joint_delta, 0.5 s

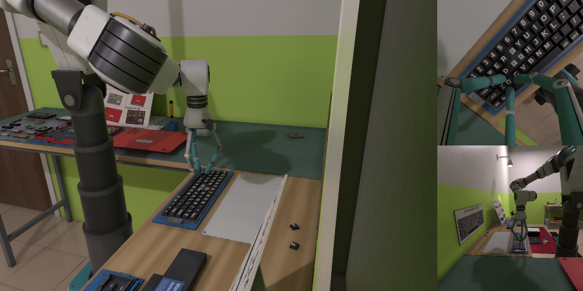R joints 67 24 -110 124 55 -79 -84, 345 22 43, 0 0 -100, -98 -18 0, 15, tips 0 -15 199, 11 7 199, -12 7 199. Torso joints 486. Base. Camera 628 -825 474, -24 90 -37, 97 25 -3

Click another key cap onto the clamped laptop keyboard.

R503555477502482534424497t500500500i498499500m502499500 B500500500
